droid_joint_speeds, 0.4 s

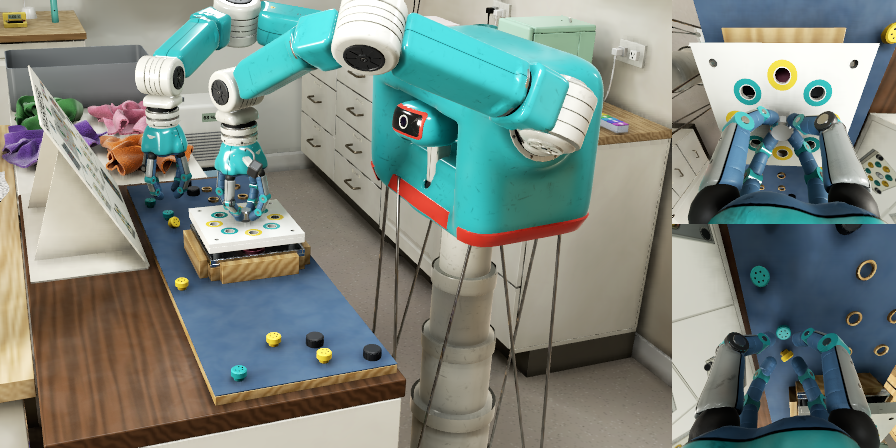R joints 91 52 -89 86 101 -78 -78, 519 -223 77, -1 0 -100, -63 78 0, 30, tips 0 -22 124, 21 0 123, 0 22 123, -22 0 123. L joints 119 18 -112 80 -49 61 109, 435 -22 98, -4 0 -100, 74 67 -3, 17, tips 0 14 122, 17 0 123, 0 -17 123, -14 0 122. Torso joints 447. Base. Camera 847 1300 656, -37 -84 -39, -92 39 3

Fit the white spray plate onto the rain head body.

[0.00, 0.00, 0.00, 0.00, 0.00, 0.00, 0.00, 0.76, 0.000, 0.000, 0.000, 0.000, 0.000, 0.000, 0.000, 0.000, 0.000, 0.000, 0.000, 0.000, -0.04, -0.03, -0.02, -0.01, -0.02, -0.04, 0.01, 0.98, 0.000, 0.000, 0.000, 0.001, -0.002, 0.004, 0.000, 0.000, 0.000, 0.000, 0.000, 0.002, 0.000, 0.000, 0.000, 0.000]
